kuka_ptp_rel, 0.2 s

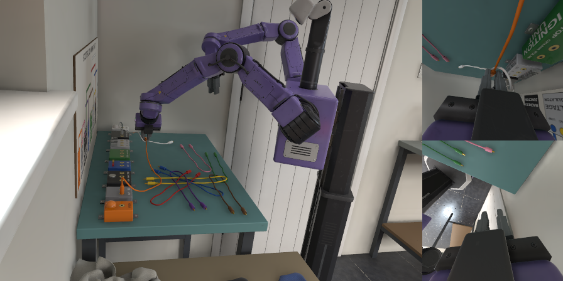R joints 166 20 22 103 118 100 117, 439 -238 1078, -12 -18 -98, 87 -49 -1, 21. L joints 131 -11 2 80 71 -47 97, 638 48 907, 28 -54 -80, 89 46 0, 11. Torso joints 685. Base. Camera 138 1305 1349, 17 -94 -31, -97 -22 11

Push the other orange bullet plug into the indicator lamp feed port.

L: PTP_REL {A1 2.26, A2 1.91, A3 -0.32, A4 4.35, A5 -0.19, A6 0.48, A7 -2.91}
L: GRIP(9.7)
